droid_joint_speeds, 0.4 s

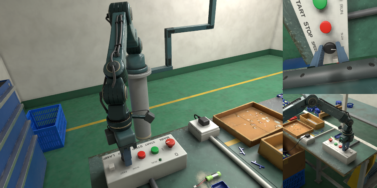R joints 23 58 71 0 50 65, 543 -228 84, 1 -1 -100, 100 4 1, 32. Camera 941 -285 490, -86 27 -44, 35 93 -9

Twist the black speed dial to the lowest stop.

[0.00, 0.00, 0.00, -0.01, 0.01, -0.79, 0.73]
